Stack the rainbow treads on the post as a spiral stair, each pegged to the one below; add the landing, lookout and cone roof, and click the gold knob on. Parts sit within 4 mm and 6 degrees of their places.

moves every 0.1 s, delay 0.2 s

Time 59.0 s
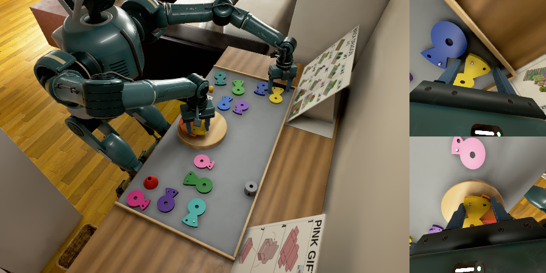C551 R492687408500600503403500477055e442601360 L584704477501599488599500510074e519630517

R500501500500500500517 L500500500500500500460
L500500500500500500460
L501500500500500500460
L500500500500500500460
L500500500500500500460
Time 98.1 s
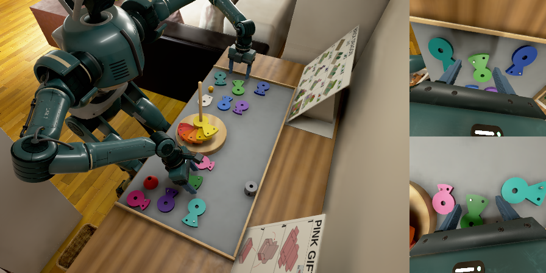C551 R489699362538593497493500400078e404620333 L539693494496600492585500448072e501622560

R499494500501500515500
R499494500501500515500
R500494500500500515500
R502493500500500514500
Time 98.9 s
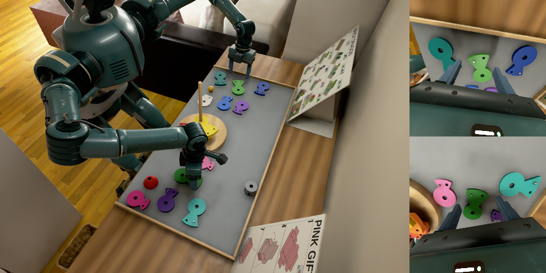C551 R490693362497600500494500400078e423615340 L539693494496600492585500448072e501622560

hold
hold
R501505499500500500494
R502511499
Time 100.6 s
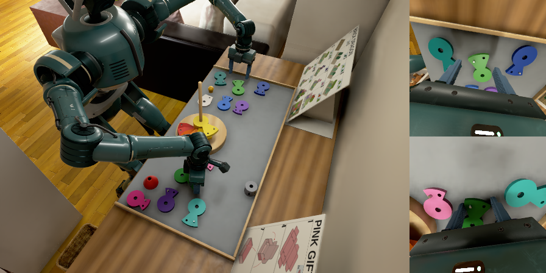C551 R491704362496600499493499400054e427619341 L539693494496600492585500448072e501622560

R500500500500500500490
R500496500500500500490
R500490500
R501478503
R502465508
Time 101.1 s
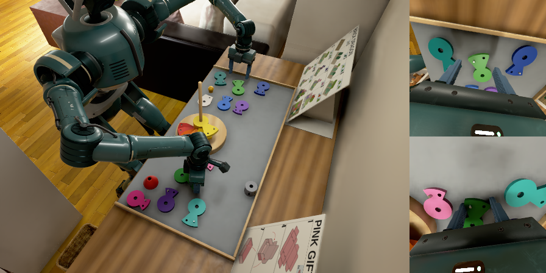C551 R491704362496600499493499400053e427619341 L539693494496600492585500448072e501622560

R505453515
R508445522
R510441527e507471514
R510440530e509470517
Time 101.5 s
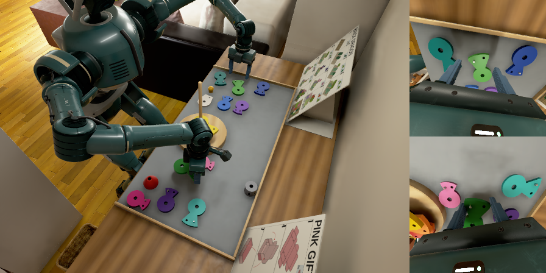C551 R492690365496600499493499400053e426613342 L539693494496600492585500448072e501622560

R510441531e510472519
R511442532e512474522
R512442533500500500500e513475525
R512442534e514475529
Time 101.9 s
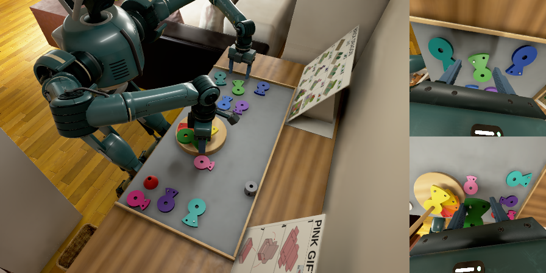C551 R497663378496600499493499400053e430600349 L539693494496600492585499448072e501622560

R512446534
R512451535
R512463534
R511479533
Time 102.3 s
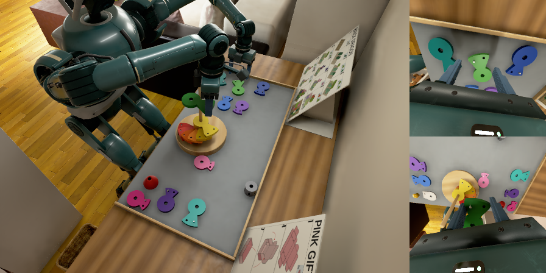C551 R502638393496600499493499400053e436590361 L539693494496600492585500448072e501622560

R509496526
R506509516
R503514507
R501511502
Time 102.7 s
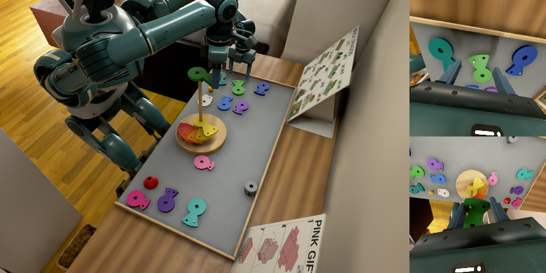C551 R507628407496600499493498400053e443586374 L539693494496600492585500448072e501622560

R500505500
hold
hold
hold
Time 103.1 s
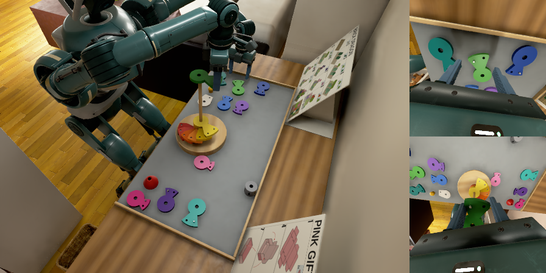C551 R508632409496600499493499400053e444587373 L539693494496600492585500448072e501622560

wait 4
R501506500500499500500
R502511500
R502513499
R501512499
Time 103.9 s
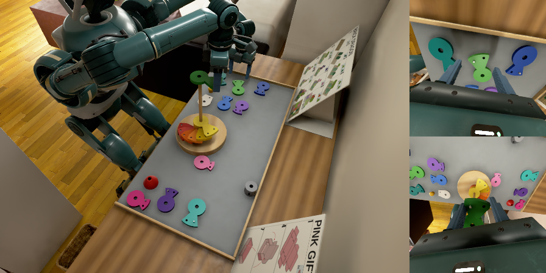C551 R508634409496600499494499400053e444588373 L539693494496600492585500448072e501622560

R500511500
R500510500
R500506500
hold
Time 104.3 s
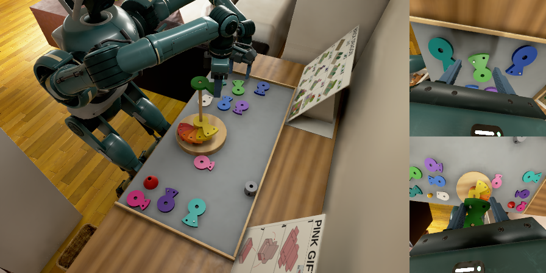C551 R509639408496600499494499400053e445590372 L539693494496600492585500448072e501622560

R500500500
hold
R500501500 L500501499
R500506500 L500505499
R500513500 L500511500
R500524500 L500518500
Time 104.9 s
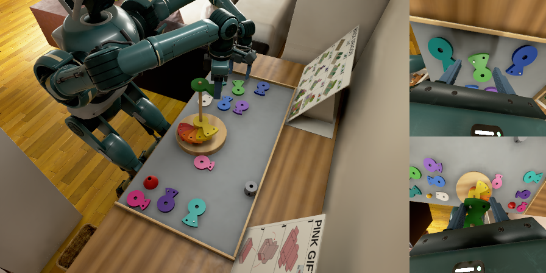C551 R509641408496600499494499400053e445590371 L539693494496600492585499448072e501622560

R500535500e503510495 L500523500
R500543500e505513495 L500520500
R500546500e506516494 L500513500
R500547500 L500506500
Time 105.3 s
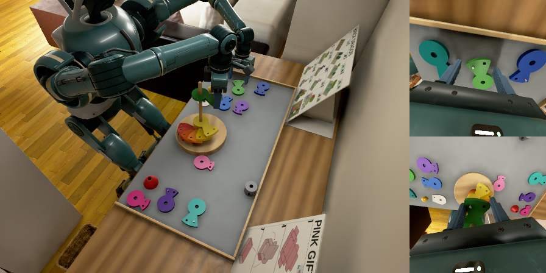C551 R509653408496600499493499400053e446594370 L539702494495600492585500448072e502624559

R500545500
R499538500
R499529500
R500519500 L500500500
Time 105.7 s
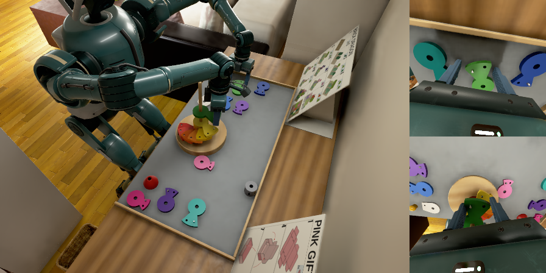C551 R509673408496600499494499400053e449602367 L539704494495600492585500448072e503624558

R500513500
R500509500
R500507500
hold
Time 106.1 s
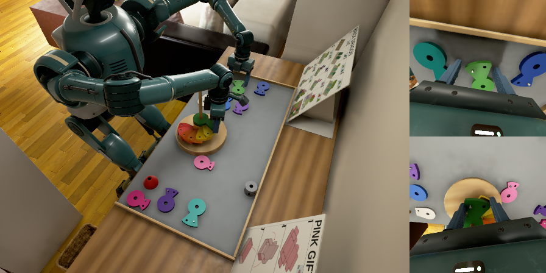C551 R508681408496600499494499400053e451606367 L539704494495600492585500448072e503624558

hold
R500502500500501500517 L500500500500500500460
L500500500500500500460
L500500500500500500460
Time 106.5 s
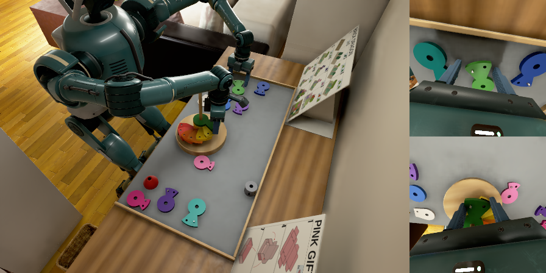C551 R508682408496600499493499400053e451607367 L539704494496600492585500448072e503624558

L500500500500500500460
L500500500500500500460
R500499500 L500500500500500500490
R501498500 L500499500500500500490
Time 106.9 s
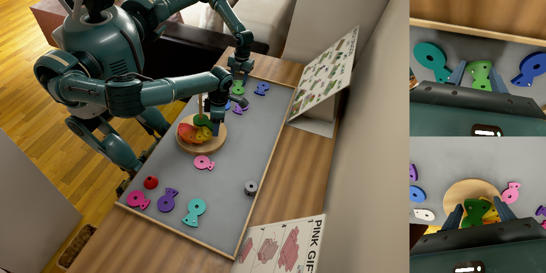C551 R508683408496600499493499400070e451607367 L539704494496600492585500448052e503624558

R504495500 L500493500500500500490
R507491499 L500484498
R508486492 L497472491500501500500
R506485481500502500500 L494460482500503500500
